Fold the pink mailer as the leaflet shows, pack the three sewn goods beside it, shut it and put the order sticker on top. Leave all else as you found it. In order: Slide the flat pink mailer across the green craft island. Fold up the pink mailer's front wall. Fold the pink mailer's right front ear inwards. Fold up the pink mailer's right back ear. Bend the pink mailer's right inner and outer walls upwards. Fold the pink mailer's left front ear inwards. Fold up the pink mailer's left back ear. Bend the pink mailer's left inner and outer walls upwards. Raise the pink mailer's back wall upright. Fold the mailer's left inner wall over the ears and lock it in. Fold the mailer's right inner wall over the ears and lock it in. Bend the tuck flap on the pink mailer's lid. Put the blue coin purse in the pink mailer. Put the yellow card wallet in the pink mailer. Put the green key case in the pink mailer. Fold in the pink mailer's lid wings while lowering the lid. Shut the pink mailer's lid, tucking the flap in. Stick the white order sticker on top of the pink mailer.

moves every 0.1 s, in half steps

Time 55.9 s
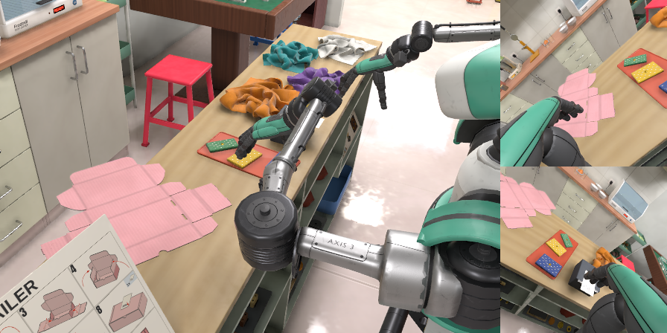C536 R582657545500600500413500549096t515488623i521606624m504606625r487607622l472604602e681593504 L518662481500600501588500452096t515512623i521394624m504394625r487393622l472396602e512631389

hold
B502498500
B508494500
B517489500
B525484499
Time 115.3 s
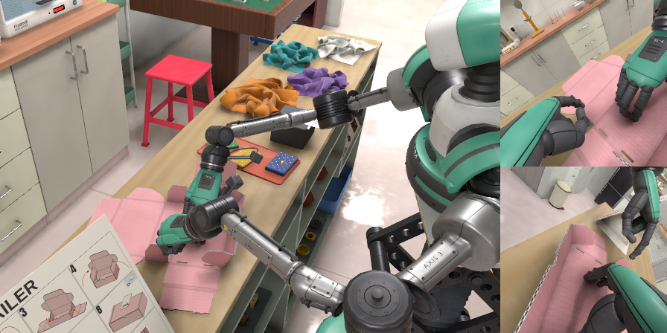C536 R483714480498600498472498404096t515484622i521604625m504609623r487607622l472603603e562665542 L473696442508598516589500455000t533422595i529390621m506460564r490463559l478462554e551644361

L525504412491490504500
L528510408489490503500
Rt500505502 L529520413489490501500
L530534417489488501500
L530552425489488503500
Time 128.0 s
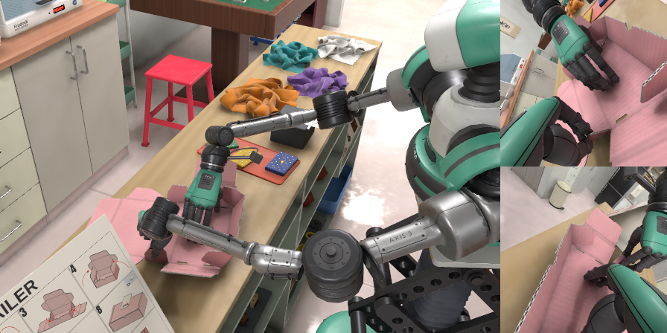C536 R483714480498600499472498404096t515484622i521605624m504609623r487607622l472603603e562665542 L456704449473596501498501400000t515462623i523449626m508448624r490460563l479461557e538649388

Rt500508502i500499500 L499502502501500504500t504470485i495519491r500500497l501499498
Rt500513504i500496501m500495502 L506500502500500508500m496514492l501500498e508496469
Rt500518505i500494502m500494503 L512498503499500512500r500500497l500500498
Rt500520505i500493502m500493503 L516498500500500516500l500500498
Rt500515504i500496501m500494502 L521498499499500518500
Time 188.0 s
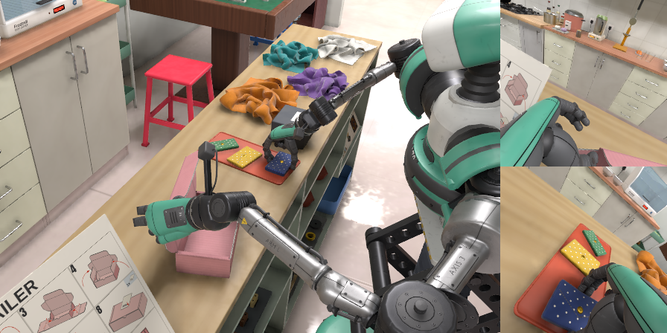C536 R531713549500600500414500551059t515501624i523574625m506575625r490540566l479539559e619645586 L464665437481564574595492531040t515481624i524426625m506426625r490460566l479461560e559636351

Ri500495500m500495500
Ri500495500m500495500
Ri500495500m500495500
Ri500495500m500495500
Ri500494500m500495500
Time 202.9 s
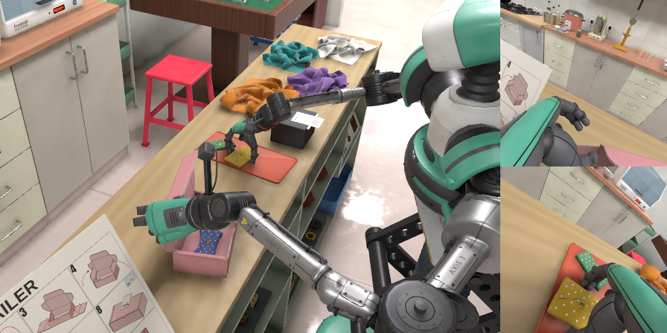C536 R503713554500600500422500562067t515506624i523587625m507588625r490540566l479539559e601665575 L463665437481564574595492531040t515481624i524426625m506426625r490460566l479461560e559636351

R500502500t500506500
Rt500505500i500494500m500495500
Rt500505500i500494500m500495500
hold
Rt500504500i500496500m500495500
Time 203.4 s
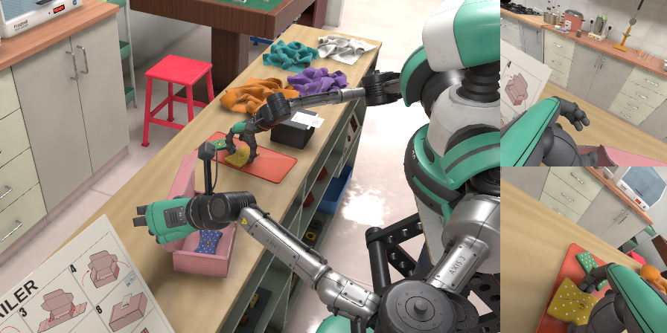C536 R503713554500600500422500562053t515512624i523578625m507583625r490540566l479539559e601665575 L464665437481564574595492531040t515481624i524426625m506426625r490460566l479461560e559636351

Rt500504500i500496500m500495500
Rt500504500i500496500
Rt500504500i500496500m500496500
Rt500504500i500496500m500496500
Rt500505500m500496500
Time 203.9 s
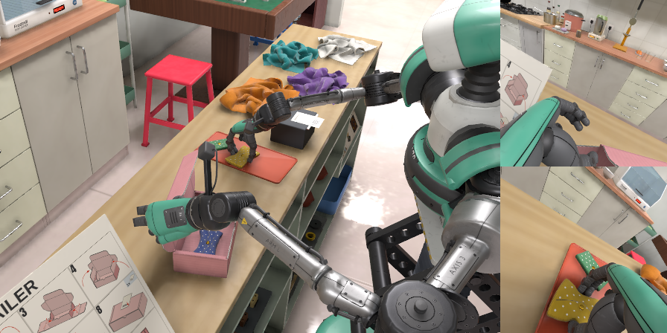C536 R503713554500600500422500562044t515516624i523573625m506576625r490540566l479539559e601665575 L464665437481564574595492531040t515481624i524426625m506426625r490460566l479461560e559636351

Ri500496500m500496500
Rt500505500m500496500
Rt500505500i500496500m500496500
Rt500505500i500496500m500496500
Rt500506500m500496501
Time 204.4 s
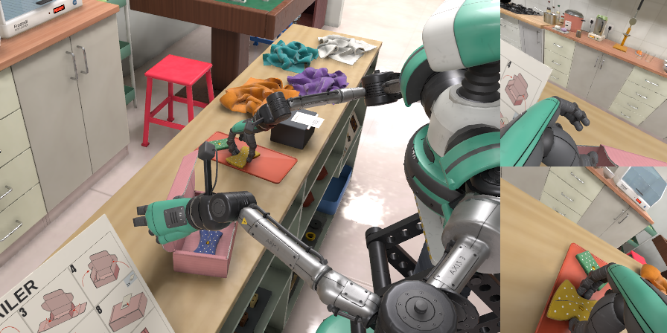C536 R503713554500600500422500562036t515519625i523568625m506570625r490540566l479539559e601665575 L464665437481564574595492531040t515481624i524426625m506426625r490460566l479461560e559636351

Ri500496500m500496500
Rt500506500i500496500m500495500
Rt500506500i500496500m500495500
Rt500507499i500496500m500495500
Rt500508499i500495500m500495500
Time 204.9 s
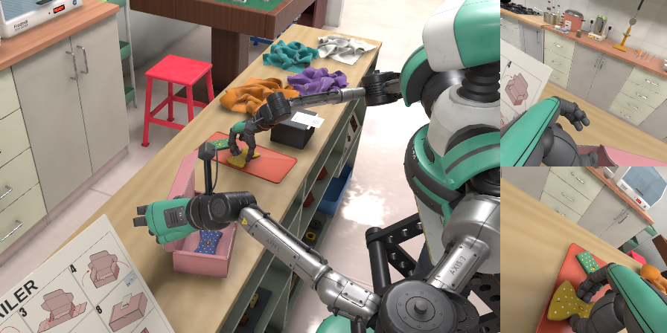C536 R503712554500600500422500562025t515524625i523563625m507564625r490540566l479539559e601665575 L464665437481564574595492531040t515481624i524426625m506426625r490460566l479461560e559636351

Rt500508499i500495500m500494500
Ri500494500m500494500
Rt500506500i500494500m500494500
Rt500504499i500493499m500494499
Rt500502499i500492499m500493499
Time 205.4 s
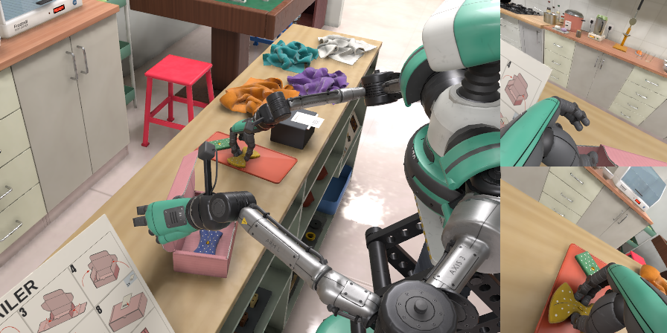C536 R503712555500600500422500562017t515526625i524558626m507558626r490540566l479539559e601665575 L464665437481564574595492531040t515481624i524426625m506426625r490460566l479461560e559636351

Ri499492499m500493499
Ri499492499m499493499
Ri499491498m499493499
Rm499493499
Ri499495499m500498499
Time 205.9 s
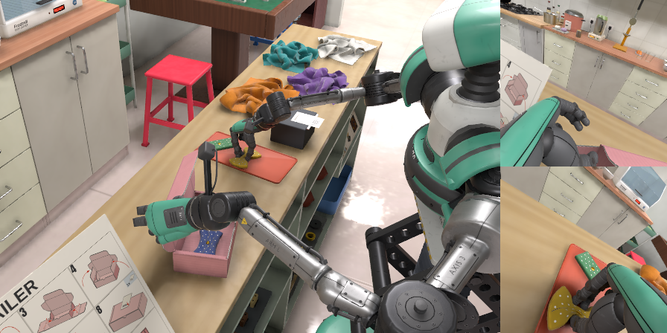C536 R503712555500600500422500562013t514523625i525550626m506551627r490540566l479539559e601665575 L464665437481564574595492531040t515481624i524426625m506426625r490460566l479461560e559636351

Rt501513498i498494498m500496497r500500499
Rt502519496i497492497m499493496r500500497l501500497
Rt502521495i497491497m499492496
Rr500500497
Rm500494497r500500497l501501497
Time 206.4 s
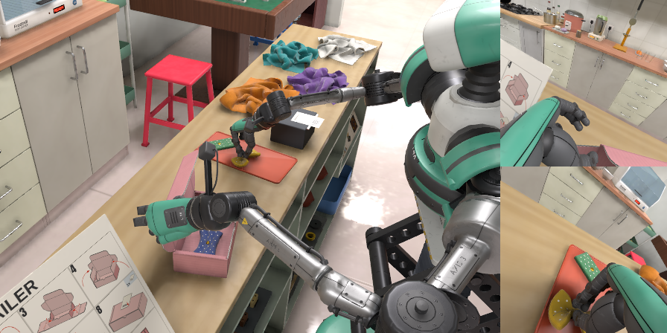C536 R503711554500600500422500562000t514531623i523545624m506548624r490540562l479539556e601664575 L464665437481564574595492531040t515481624i524426625m506426625r490460566l479461560e559636351

Rt502514497i498495498m500494498
Rr500500497l500500498
Rt502514496m499493497r500500497l500500498
Rt502515496m498492497l500500498
Rr500501498l500501498
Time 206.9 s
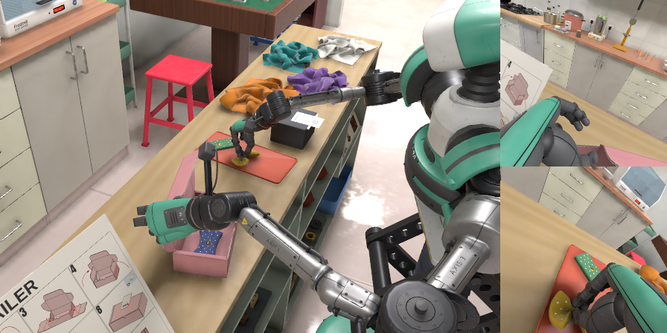C536 R503711554500600500422500562000t514533624i523546624m506548626r490540558l479540553e601664575 L464665437481564574595492531040t515481624i524426625m506426625r490460566l479461560e559636351

hold
Rl500501499
Rr499501499l500501499
hold
Rr499501499l500501499
Rr500502499
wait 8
R504502499
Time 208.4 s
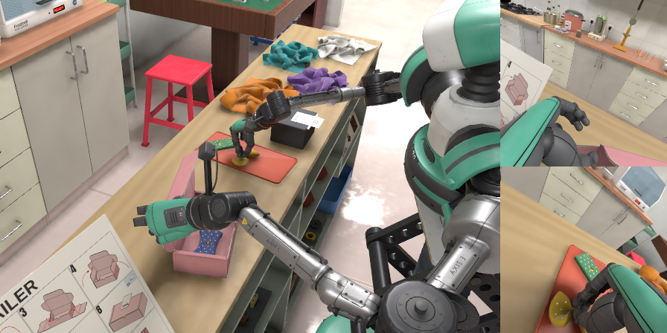C536 R503711554500600500422500562000t514533624i523546624m505548626r490543556l478542551e601664575 L464665437481564574595492531040t515481624i524426625m506426625r490460566l479461560e559636351

R504490499
R502474499
R501458498m500493496
R501448498e494482509
R502450501e494482509
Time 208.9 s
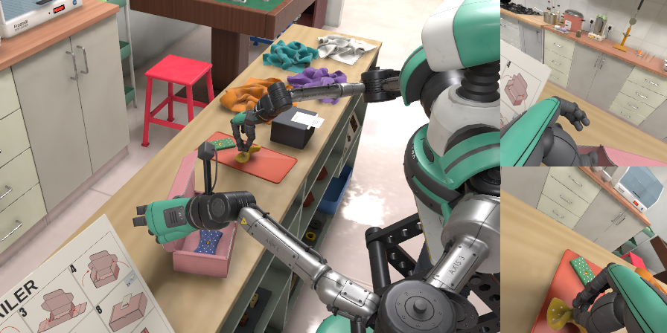C536 R503704554500600500422500562000t514533624i523546624m506546625r490543556l478542551e600662577 L463665437481564574595492531040t515481624i524426625m506426625r490460566l479461560e559636351

R500468500m499493496e495488505
R500488500t502515495
hold
hold
hold
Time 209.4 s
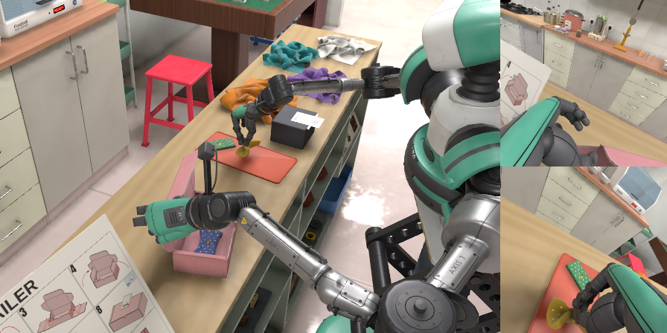C536 R503700554500600500422500562000t514533624i523546624m507546625r490543556l478542551e599661577 L463665437481564574595492531040t515481624i524426625m506426625r490460566l479461560e559636351

hold
hold
hold
R501468498500498500500
R500440492500496500500
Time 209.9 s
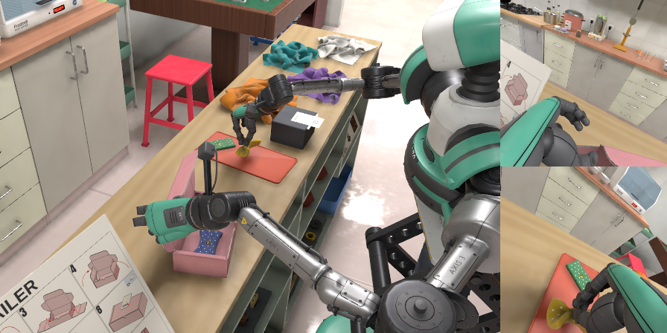C536 R503698554500600500421500562000t514533624i523546624m507546625r490543556l478542551e599660578 L463665437481564574595492531040t515481624i524426625m506426625r490460566l479461560e559636351

R495436478501492502500
R492460459501488502500
R489476431501484502500
R485486409501480502500
R482492396501476502500
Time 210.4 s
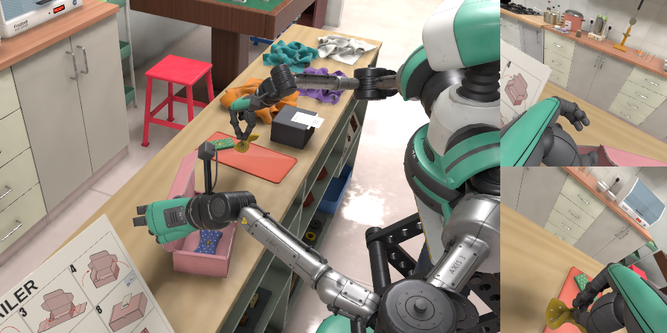C536 R501688541498600501415498552000t514533624i523546624m507546625r490543556l478542551e592662574 L463665437481564574595492531040t515481624i524426625m506426625r490460566l479461560e559636351

R480496394501476502500
R480496395501476504500
R480496395499476504500e451516458
R482496396499476504500e452512456
R482496394501476504500e451512452
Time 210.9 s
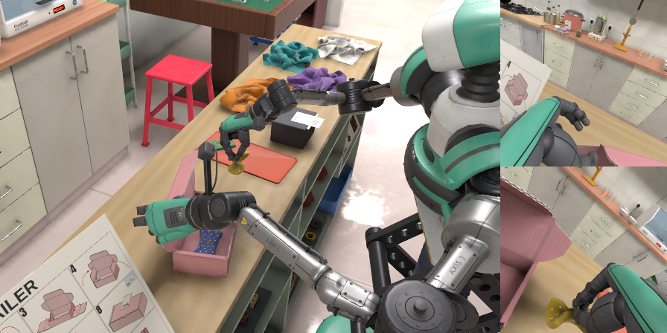C536 R496687514495600501406495533000t514533624i523546624m507546625r490543556l478542551e579667563 L463665437481564574595492531040t515481624i524426625m506426625r490460566l479461560e558636351

R480494394501476504500e454510447
R480496394501476504500e455508443
R482494394499478504500e456504441
R482498396499482502500
R480506404499490502500
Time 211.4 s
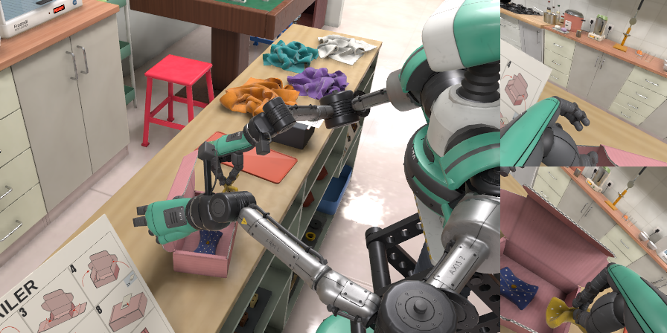C536 R491686490492600501402492515000t514533624i523546624m507546625r490543556l478542551e567669548 L463665437481564574595492531040t515481624i524426625m506426625r490460566l479461560e559636351

R481518414
R484530442
R488540468
R486564492
R484586500
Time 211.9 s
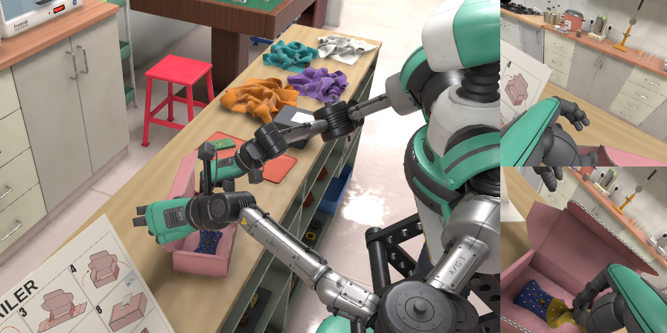C536 R486695474492600501401491512000t514533624i523546624m507546625r490543556l478542551e564671537 L463665437481564574595492531040t515481624i524426625m506426625r490460566l479461560e559636351

R482582504e515514500
R487562501
R493532502
hold
hold
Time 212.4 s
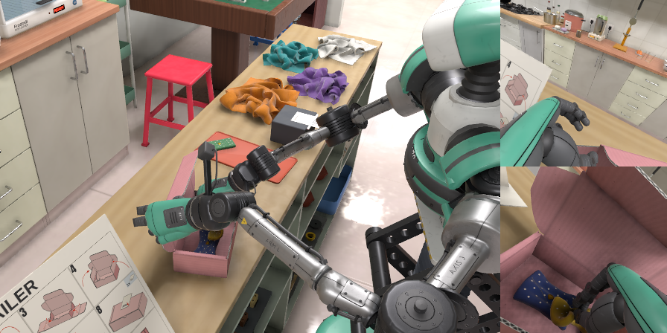C536 R483708474491600501401491512000t514533624i523546624m508546625r490543556l478542551e566674537 L464665437481564574595492531040t515481624i524426625m506426625r490460566l479461560e559636351

hold
hold
Rt502511497i499498499m498498498r500500501l500500501
R502500501t501499499i502512502m499512500r500498504l501499503
R504500499t501487500i503528503m501526502r500497508l501498507
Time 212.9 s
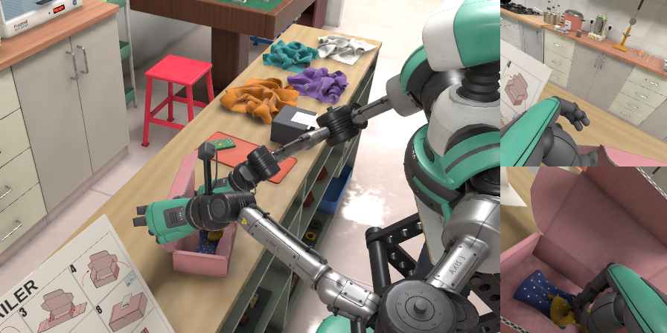C536 R484708474491600501401491513000t514533624i523547625m506550625r490542557l478541552e566674537 L463665437481564574595492531040t515481624i524426625m506426625r490460566l479461560e559636351

R504498499t501483501i502529501m500527501r500499505l500498505
Rt501482501i500520499m499518500r500500503
R502498501t501489500i498509498m499508499r500500502l500500502
R504498499t500497500m500503499r500499503
R504498499t500501500r500500502
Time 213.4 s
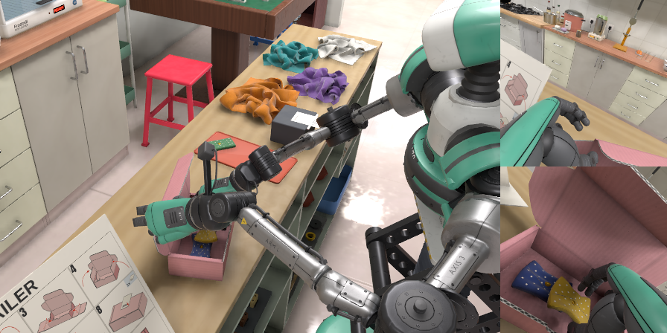C536 R485708474491600501401491513048t515514624i524576626m506577626r490540564l478539558e567674537 L463665437481564574595492531040t515481624i524426625m506426625r490460566l479461560e559636351

R504498499t500503500r500500502l501500501
R504498499
R504498499l500500501
R504494499
R504476501
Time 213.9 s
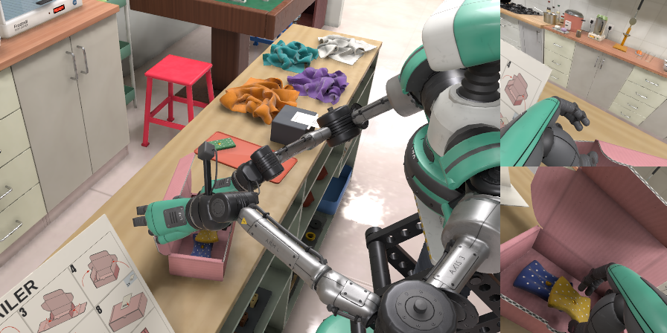C536 R485708474491600501401491513046t515517624i523577626m507577625r490540566l479539559e567674537 L463665437481564574595492531040t515481624i524426625m506426625r490460566l479461560e559636351

R504454501
R504428507
R509416515t500497500i500503500m500503500
R512426540t500496500i500504500e495478534
R516448566m500503500e510482554
